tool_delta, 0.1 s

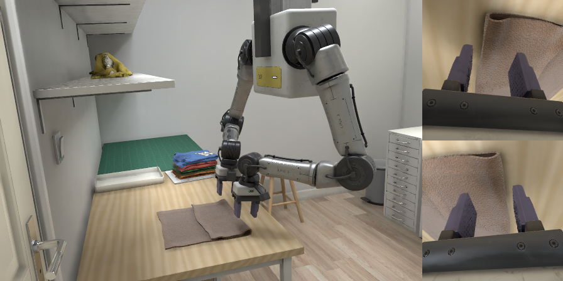R 31 508 1322, -15 99 -4, 96 15 25, 50. L 87 508 1110, -15 99 -4, -96 -15 -25, 49. Base. Camera 576, -1 22 98, 100 6 0

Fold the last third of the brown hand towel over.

R500501506 L500499505
